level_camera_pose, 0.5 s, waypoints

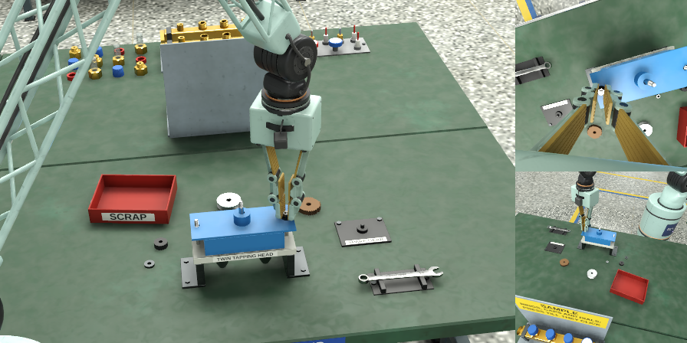R 29 985 1311, 0 100 0, -96 0 29, 12. Base. Camera 1137, -2 57 82, 100 3 0
R507746578500600500404500529012 B500500500

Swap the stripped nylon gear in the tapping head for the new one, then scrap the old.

R507746578500600500414500550000
